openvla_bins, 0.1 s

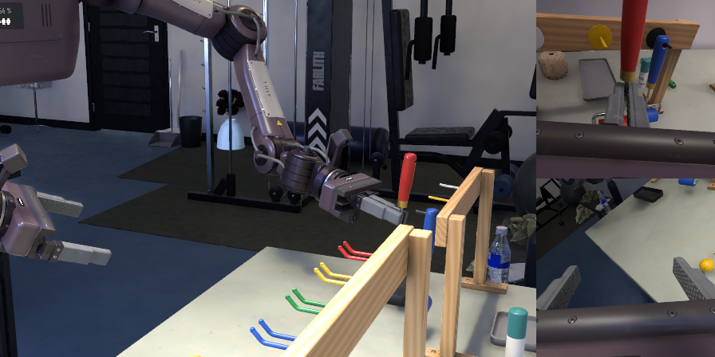R -255 75 992, 72 22 66, 50 50 -71, 110. L 210 62 1153, 72 36 -59, -67 15 -73, 4. Camera 507, 0 -97 -24

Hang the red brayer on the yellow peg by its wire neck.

128 128 128 128 128 128 255 126 136 133 128 128 128 1
